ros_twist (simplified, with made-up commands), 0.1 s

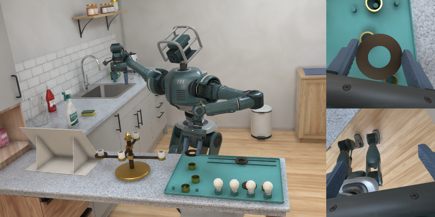R 330 -261 437, 0 0 -100, 0 -100 0, 110. L 404 375 165, 40 5 -92, 15 -99 1, 67. Base. Camera 1530 1430 920, -64 -70 -32, -72 69 -9

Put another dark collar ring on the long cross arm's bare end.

right_twist: {linear: {x: 0.000, y: 0.000, z: 0.000}, angular: {x: 0.00, y: 0.00, z: 0.00}}
right_gripper: {position: 0.110}
left_twist: {linear: {x: 0.105, y: -0.273, z: 0.030}, angular: {x: -0.03, y: 0.04, z: -0.35}}
left_gripper: {position: 0.058}
cmd_vel: {linear: {x: 0.000, y: 0.000}, angular: {z: 0.00}}
